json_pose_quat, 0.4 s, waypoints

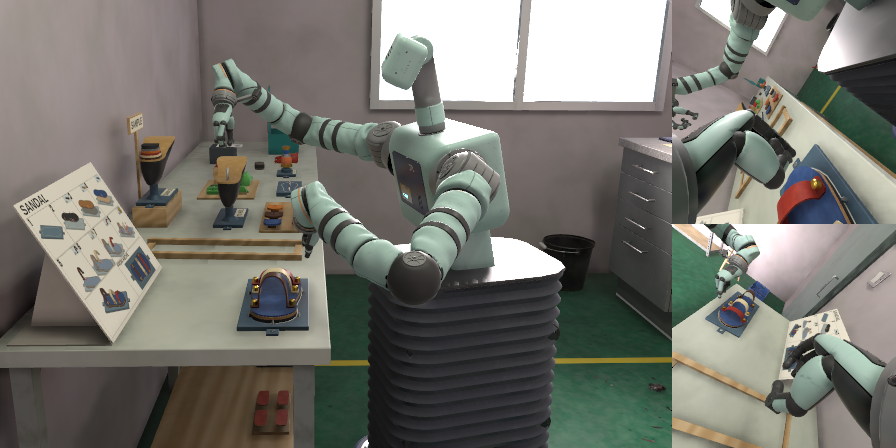R 526 -275 276, -9 4 -99, 46 89 0, 12, tips 15 22 90, 15 57 92, 5 37 62. L 390 59 89, 11 -28 -95, 28 93 -24, 0, tips 18 -37 68, 14 -40 104, 5 -37 63. Base. Camera 685 1435 548, -24 -93 -27, -97 25 1
{"right": {"position": [0.526, -0.275, 0.276], "rotation": [0.050, -0.236, -0.970, -0.011], "gripper": 0.012, "thumb": [0.015, 0.022, 0.090], "index": [0.015, 0.057, 0.092], "middle": [0.005, 0.037, 0.062]}, "left": {"position": [0.390, 0.059, 0.089], "rotation": [0.076, 0.131, 0.980, -0.131], "gripper": 0.000, "thumb": [0.018, -0.037, 0.068], "index": [0.014, -0.040, 0.104], "middle": [0.005, -0.037, 0.063]}, "base": [0.000, 0.000, 0.000]}

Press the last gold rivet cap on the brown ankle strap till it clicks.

{"right": {"position": [0.526, -0.274, 0.276], "rotation": [0.050, -0.236, -0.970, -0.010], "index": [0.015, 0.057, 0.091]}, "left": {"position": [0.368, 0.153, 0.134], "rotation": [0.075, 0.132, 0.979, -0.132], "index": [0.014, -0.040, 0.105]}}
